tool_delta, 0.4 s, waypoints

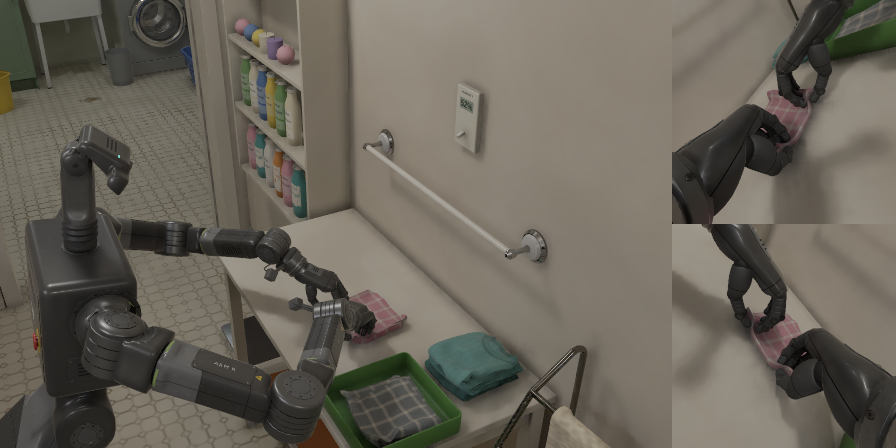R 6 1083 1321, 3 98 22, 43 -21 88, 7, tips 17 42 119, 21 62 123, 4 66 123, -12 67 122, -28 69 110. L -44 1084 1409, 19 98 -11, -96 21 21, 10, tips 16 -39 120, 20 -62 124, 4 -66 124, -13 -67 122, -28 -69 109. Base. Camera 1841, -1 50 86, 100 2 0

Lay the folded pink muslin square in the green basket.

R498503500493500499493t501516494i499488497m500491498r500493500l500493500 L498497500507500501490t502483494i500513496m500510498r500507500l501507500 B500500500
